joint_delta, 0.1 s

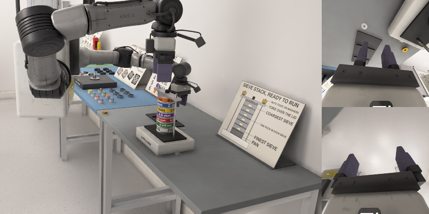R joints -1 122 18 100 125 -98 18, 386 -470 483, 0 0 -100, 0 -100 0, 94. L joints 81 49 -86 82 85 -86 -24, 593 345 148, -1 0 -100, -84 -54 1, 36. Torso joints 349. Base. Camera 245 -1536 721, 13 95 -30, 99 -12 5

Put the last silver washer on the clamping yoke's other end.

L458467496414482550383500
